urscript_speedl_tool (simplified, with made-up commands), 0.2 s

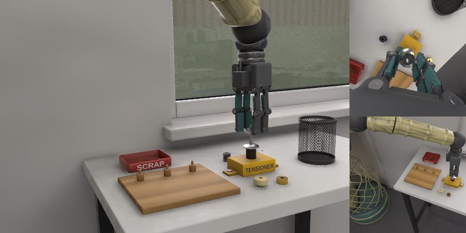R 180 175 826, 1 100 0, 63 -1 -78, 36. Base. Camera 1222, -1 18 98, 100 4 0

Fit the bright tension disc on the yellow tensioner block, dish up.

speedl(in_tool([0.000, 0.000, 0.023, 0.00, 0.00, 0.00]), a=5)
rq_move(183)
set_base([0.000, 0.000, 0.00])
